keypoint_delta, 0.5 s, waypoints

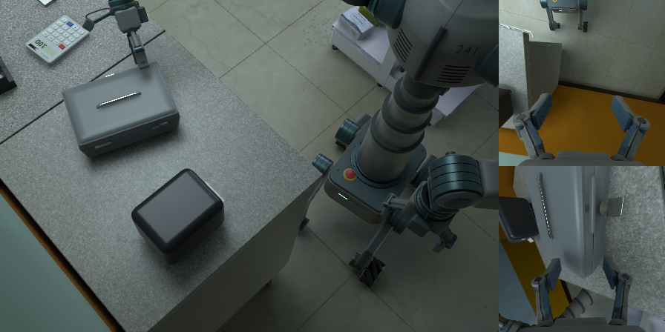R -244 1113 818, 25 73 -63, -28 68 68, 71. L 320 942 325, 0 100 0, 80 0 -60, 96. Base. Camera 1199, 2 90 43, 100 -2 0

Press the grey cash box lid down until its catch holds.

R498534503502502503500500503 L501499500 B500500500
